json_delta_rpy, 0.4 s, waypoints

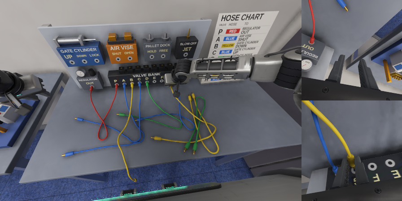R 561 -181 64, 49 0 -87, 0 100 0, 13. L 449 380 178, 47 17 -87, -34 94 0, 30. Base. Head -7 52. Camera 115 -9 513, 61 -8 -79, -12 -99 0

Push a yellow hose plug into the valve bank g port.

{"right": {"position": {"x": 13.1, "y": 0.1, "z": 0.8}, "rotation": {"roll": 0.2, "pitch": 2.2, "yaw": 0.0}, "grip": 0.00}, "left": {"position": {"x": 0.0, "y": -0.3, "z": 0.1}}, "head": {"pan": 0.0, "tilt": -0.2}}
